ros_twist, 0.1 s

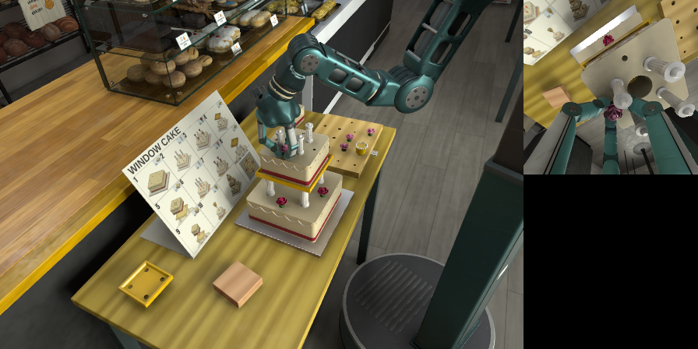R 288 361 230, -5 -7 -100, -65 -75 8, 10, tips 0 -10 152, 13 7 152, -13 8 151. Base. Camera -256 841 782, 61 -46 -65, -65 -76 -7

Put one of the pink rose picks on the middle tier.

twist: {linear: {x: 0.000, y: 0.000, z: 0.000}, angular: {x: 0.00, y: 0.00, z: 0.00}}
gripper: {position: 0.000}
thumb: {thumb_x: 0.000, thumb_y: -0.031, thumb_z: 0.011}
index: {index_x: 0.040, index_y: 0.015, index_z: 0.015}
middle: {middle_x: -0.045, middle_y: 0.030, middle_z: 0.020}
cmd_vel: {linear: {x: 0.000, y: 0.000}, angular: {z: 0.00}}
